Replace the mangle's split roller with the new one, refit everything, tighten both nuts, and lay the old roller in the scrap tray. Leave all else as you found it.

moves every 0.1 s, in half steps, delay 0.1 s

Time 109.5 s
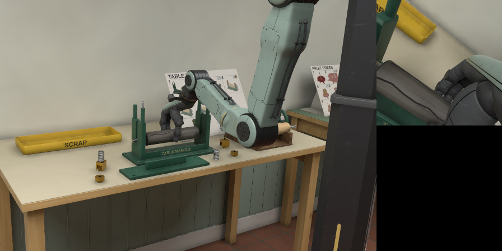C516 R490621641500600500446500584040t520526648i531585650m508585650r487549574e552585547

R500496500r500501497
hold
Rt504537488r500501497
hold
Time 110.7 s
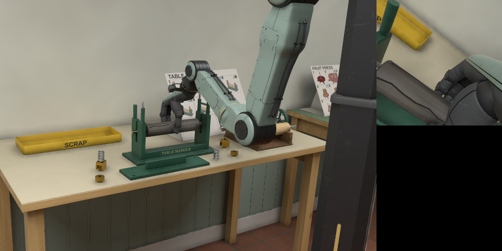C516 R490611641500600500446500584040t520526648i531585650m508585650r487551568e551584549

R500444500
R500436500
R501426498
R500410500
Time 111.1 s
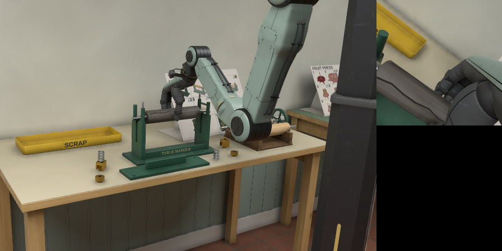C516 R490598641500600500446500584040t520526648i531585650m508585650r487551568e548583554

R496398498
R475400491500502500500
R449412482500504500500
R422438473498508499500
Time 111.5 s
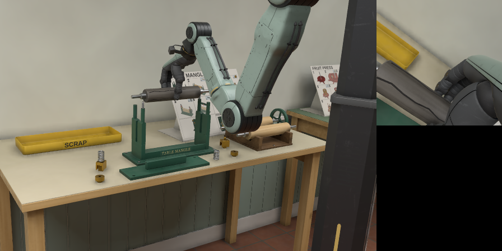C516 R488578641499600501447499585040t520526648i531585650m508585650r487551568e542578563

R408466466499510497500
R400486463501510498500
R398496464500512500500
R400504465499512502500
